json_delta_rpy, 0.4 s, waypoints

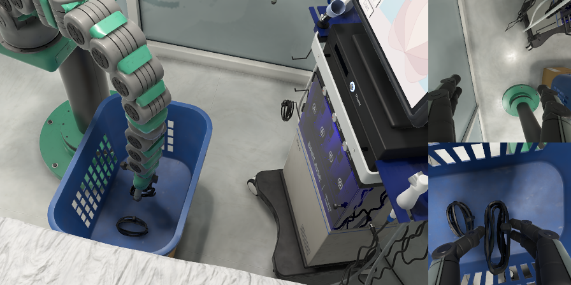R 435 -338 409, -13 4 -99, -5 100 5, 39, tips 0 -33 145, 12 23 146, -12 24 147. L 618 383 804, 0 0 -100, 7 -100 0, 126, tips 0 75 145, 12 -74 147, -12 -74 147. Camera 876 -955 1779, -18 54 -82, 92 39 5

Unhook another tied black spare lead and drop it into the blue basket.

{"right": {"position": {"x": 1.6, "y": -7.6, "z": -63.6}, "rotation": {"roll": 1.3, "pitch": 3.7, "yaw": -0.4}, "grip": 0.19, "thumb": {"thumb_x": 0.0, "thumb_y": 4.0, "thumb_z": -0.5}, "index": {"index_x": 0.0, "index_y": -2.5, "index_z": -0.5}, "middle": {"middle_x": 0.0, "middle_y": -4.0, "middle_z": -0.5}}, "left": {"position": {"x": 0.1, "y": -0.4, "z": 0.0}}}
